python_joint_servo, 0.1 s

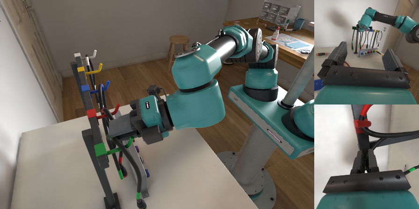R joints -35 71 25 102 -53 149, 855 196 357, 93 -20 -32, -34 -9 -94, 13. L joints 56 3 135 96 93 24, 348 405 339, 85 -46 28, -47 -88 0, 94. Camera 864 480 665, -25 -72 -65, -94 33 1
right.servo_j([-0.619, 1.243, 0.436, 1.777, -0.922, 2.596])
right.gripper.move(0.013)
left.servo_j([0.978, 0.051, 2.357, 1.670, 1.620, 0.422])
left.gripper.move(0.094)

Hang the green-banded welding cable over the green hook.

right.servo_j([-0.618, 1.251, 0.433, 1.771, -0.925, 2.605])
right.gripper.move(0.039)
